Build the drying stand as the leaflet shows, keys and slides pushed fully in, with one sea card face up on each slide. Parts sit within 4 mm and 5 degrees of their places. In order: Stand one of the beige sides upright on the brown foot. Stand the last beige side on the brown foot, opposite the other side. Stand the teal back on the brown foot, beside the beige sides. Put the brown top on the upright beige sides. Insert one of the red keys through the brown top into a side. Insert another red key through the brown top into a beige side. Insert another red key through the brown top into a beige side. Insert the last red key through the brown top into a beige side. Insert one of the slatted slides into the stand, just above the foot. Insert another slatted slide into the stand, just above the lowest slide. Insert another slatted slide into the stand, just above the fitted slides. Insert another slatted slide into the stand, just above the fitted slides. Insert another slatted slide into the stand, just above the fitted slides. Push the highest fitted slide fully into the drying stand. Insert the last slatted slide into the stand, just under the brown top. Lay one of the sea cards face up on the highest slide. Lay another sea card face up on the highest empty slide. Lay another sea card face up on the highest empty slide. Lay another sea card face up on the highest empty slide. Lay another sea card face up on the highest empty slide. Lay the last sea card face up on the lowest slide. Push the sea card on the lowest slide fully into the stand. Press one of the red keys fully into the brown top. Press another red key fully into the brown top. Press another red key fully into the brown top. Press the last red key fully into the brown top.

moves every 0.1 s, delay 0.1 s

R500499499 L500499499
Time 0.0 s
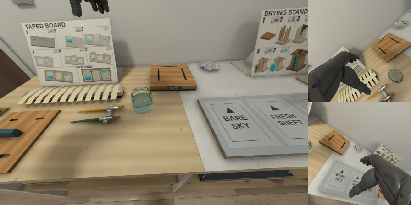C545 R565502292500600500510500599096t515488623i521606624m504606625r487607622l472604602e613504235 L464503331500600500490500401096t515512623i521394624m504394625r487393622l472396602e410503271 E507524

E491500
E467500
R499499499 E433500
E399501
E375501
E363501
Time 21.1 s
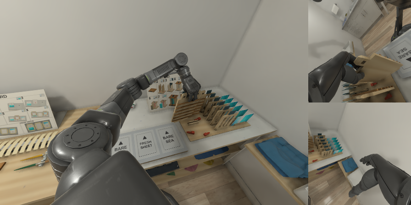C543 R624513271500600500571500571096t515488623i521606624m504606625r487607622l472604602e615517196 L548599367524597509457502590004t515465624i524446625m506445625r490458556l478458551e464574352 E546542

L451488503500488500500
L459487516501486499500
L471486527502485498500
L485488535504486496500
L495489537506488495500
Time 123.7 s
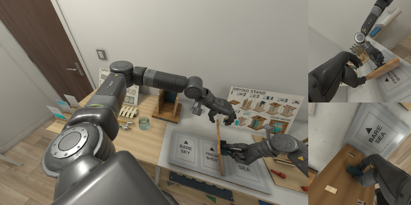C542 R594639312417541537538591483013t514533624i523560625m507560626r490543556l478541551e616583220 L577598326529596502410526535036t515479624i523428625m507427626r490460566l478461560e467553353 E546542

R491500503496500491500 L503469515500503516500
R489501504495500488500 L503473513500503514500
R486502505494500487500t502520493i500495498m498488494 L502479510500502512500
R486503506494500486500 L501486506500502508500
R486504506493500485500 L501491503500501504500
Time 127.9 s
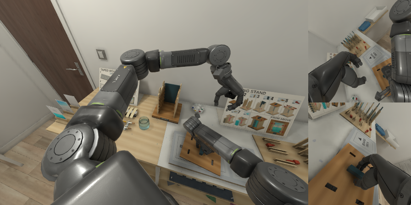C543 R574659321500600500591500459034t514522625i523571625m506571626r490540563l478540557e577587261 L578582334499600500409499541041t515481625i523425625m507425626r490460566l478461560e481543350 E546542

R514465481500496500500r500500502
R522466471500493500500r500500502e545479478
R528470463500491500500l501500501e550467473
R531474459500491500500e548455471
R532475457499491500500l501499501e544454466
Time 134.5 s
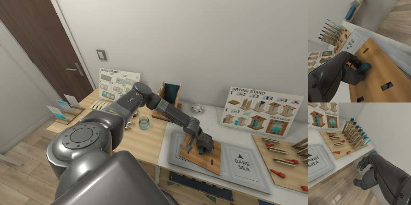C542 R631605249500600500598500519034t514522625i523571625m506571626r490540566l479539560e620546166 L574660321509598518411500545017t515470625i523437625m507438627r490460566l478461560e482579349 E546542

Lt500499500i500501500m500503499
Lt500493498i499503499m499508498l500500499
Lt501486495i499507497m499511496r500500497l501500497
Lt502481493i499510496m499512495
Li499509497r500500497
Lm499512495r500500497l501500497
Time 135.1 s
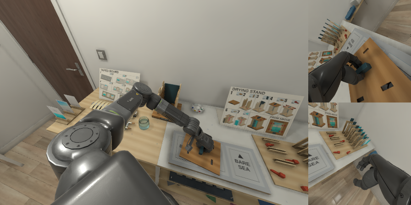C542 R631605249500600500598500519034t514522625i523571625m506571626r490540566l479539560e620546166 L573660321509598518411500545013t515467624i524439625m506440626r490460563l479461557e482579349 E546542

hold
Li498509497r500500497
L498497500r500500497l500500498
L498490500e500493502
L498479501e499486504
L496464504501499500500t501481494m500510496r499499498l500499498e493477507
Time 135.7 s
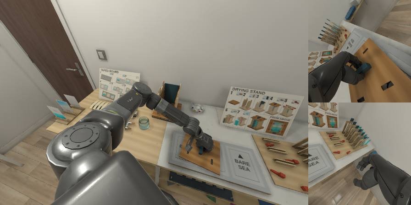C542 R631605249500600500598500519034t514522625i523571625m506571626r490540566l479539560e620546166 L573659321509598518411500545013t516468624i523439625m506440626r491461559l479461553e482578349 E546542

L492453507502498501500e488472508
L489446511503497502500e484467508
L487445513503497502500e484466506
L485444516503497501500t500481493r500498499l500499499e479467505
L484446518502497501500e477468503
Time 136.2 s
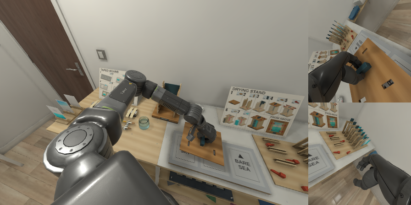C542 R631605249500600500598500519034t514522625i523571625m506571626r490540566l479539560e620546166 L569637326506597522409496542013t516468624i523439625m506440626r490460557l479460552e476563353 E546542

L483448522502497501500
L483448525502498501500
L481452529502498501500
L480454532
L479459536500498500500
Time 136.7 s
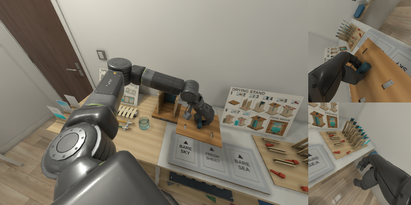C542 R631606249500600500598500519034t514522625i523571625m506571626r490540566l479539560e620546166 L561612338504596526407494537013t516468624i523439625m506440626r490458556l478459551e462551354 E546542

L479463541t499482493i499509497r500499500
L478470544499499500500
L478475547499499500500
L477480550498499500500e487498497
L477484552498499501500
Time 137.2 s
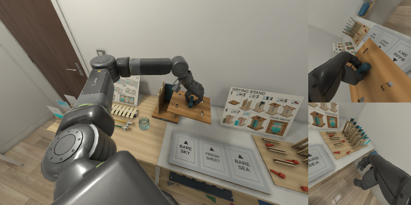C542 R631606249500600500598500519034t514522625i523571625m506571626r490540566l479539560e620546166 L549594362504597525407495535013t515468624i523440625m507440626r490457556l478459551e448548351 E546542

L478489552498499501500
L478492553498498500500
L478497553498498500500
L478499552498499500500e509503502
L480501548499500499500e512500502
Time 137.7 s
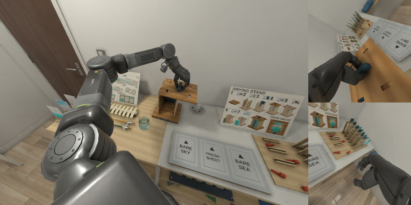C542 R631605249500600500598500519034t514522625i523571625m506571626r490540566l479539560e620546166 L539590387503598521406496533013t515468624i523440625m507440626r490457556l478459551e448549351 E546542

L481502544500499498500
L484503535501499498500
L489503524501499498500
L494508513
L497511505
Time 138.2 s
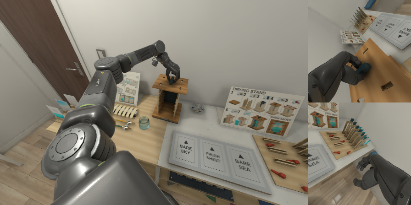C543 R631605248500600500598500519034t514522625i523571625m506571626r490540566l479539560e620546165 L530592407506598519405499533013t515468624i523440625m507440626r490457556l478459551e454551352 E546542

L499509500
hold
hold
hold
hold
hold
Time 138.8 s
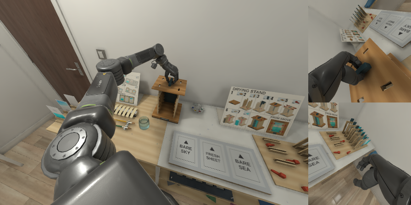C543 R631605248500600500598500519034t514522625i523571625m506571626r490540566l479539560e620546165 L529596409506598520405499532013t515468624i523440625m507440626r490457556l478459551e454552353 E546542

L501497498
L501497497
hold
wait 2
Lt500482494l501501502
hold
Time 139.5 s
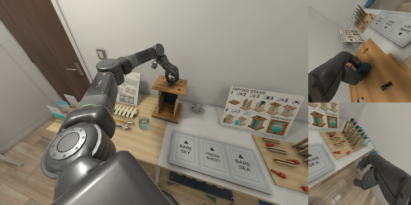C543 R631605248500600500598500519034t514522625i523571625m506571626r490540566l479539560e620546165 L530596409506598520405499532013t515468624i523440625m507440626r490457556l478459551e454552353 E546542

hold
Ll501501501
Ll501501501
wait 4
L500499498500501500500
L501501497500502500500
L501502497500502500500
L501503497
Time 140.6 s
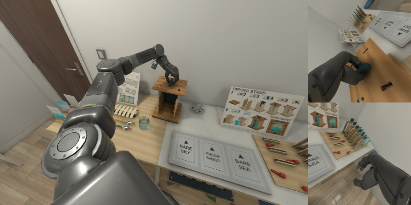C543 R631605248500600500598500519034t514522625i523571625m506571626r490540566l479539560e620546165 L530597408506598520406499534013t515468624i523440625m507440626r490457556l479461553e454553353 E546542

L500503498
L500504498
L499503499
L499504499
L499504499
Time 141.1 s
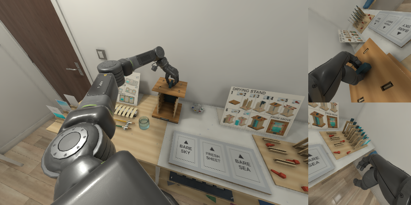C543 R631605248500600500598500519034t514522625i523571625m506571626r490540566l479539560e620546165 L530600408506598520406499534013t515468624i523440625m507440626r490457556l479461553e454554353 E546542

L500504498
L500503498
L499503498
L499503499
L499504499
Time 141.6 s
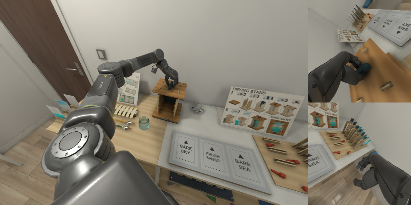C543 R631605248500600500598500519034t514522625i523571625m506571626r490540566l479539560e620546165 L530603408506598520406499534013t515468624i523440625m507440626r490457556l479461553e454556353 E546542

L500504498
L500504498
L500503499
L499503499
L499502498
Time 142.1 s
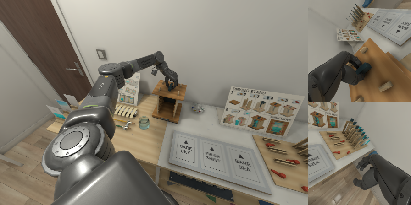C543 R631605248500600500598500519034t514522625i523571625m506571626r490540566l479539560e620546165 L530606408506598520406499534013t515468624i523440625m507440626r490457556l479461553e454557353 E546542

L499501498
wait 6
L499500499t500488496i499506498m500507497l500501501
Lt500497499i500501499m500502499l500500501
L499501499t500501500i500499500m500499500l500499500
Lt500501500i500498500m500498500l500499500
L499500499t500502500i500498500m500498500
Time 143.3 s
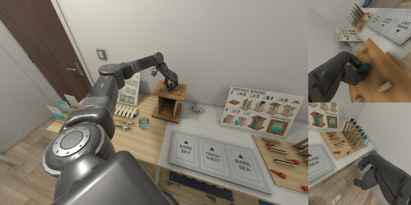C542 R631605248500600500598500519034t514522625i523571625m506571626r490540566l479539560e620546166 L530607408507598520406500534015t515469624i523439625m507440626r490457556l479461553e454557353 E546542

Lt500502500i500497500m500497500
Lt500506500i500492501m500491500r500501502l501500501
Lt500506500i500489501r500500504l500500503
Li501488501m500494499r500501504l500500503
Li501489500l500500503
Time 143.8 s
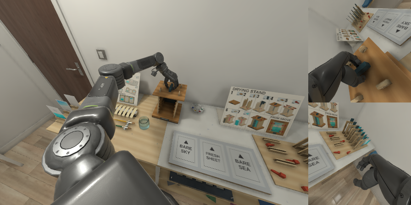C542 R631605249500600500598500519034t514522625i523571625m506571626r490540566l479539560e621546166 L530607408507598520406500534029t515476624i523432625m507430626r490458559l478460555e454557353 E546542

Lr500503504l500500503
Lt500503500i501492500m500498500r500502504l500500502
L500498499i501493501r500501505l500500502
L500496499r500500502l501500501
Li500497501r500500502
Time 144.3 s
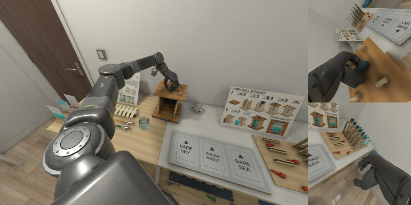C542 R631605249500600500598500519034t514522625i523571625m506571626r490540566l479539560e621546166 L530607408507598519406499534039t515479624i524422625m507428625r490460565l478460559e454557353 E546542

Li500503500
Li499506500
Li500506500
hold
Li500502500
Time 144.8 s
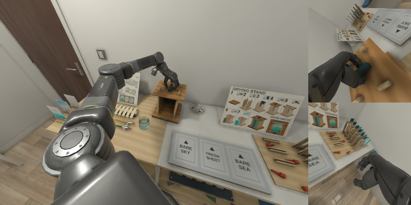C542 R631605248500600500598500519034t514522625i523571625m506571626r490540566l479539560e620546166 L530606408506598520406499534038t514479624i524426626m507428625r490460566l479460559e454557353 E546542

hold
hold
L499489499e500492499
L499480499
L500475499
